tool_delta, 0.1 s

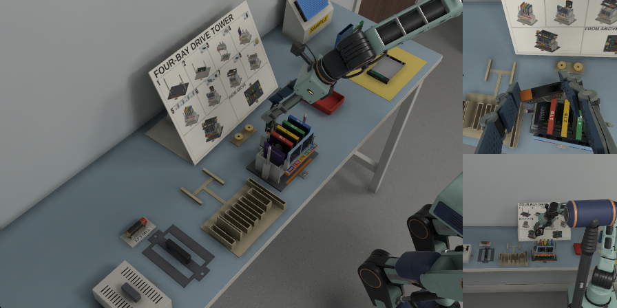R 148 983 991, -55 81 18, 32 1 95, 59. Base. Camera 1212, 3 76 64, 100 -4 0

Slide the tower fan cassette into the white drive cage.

R502525502485501519490 B500500500
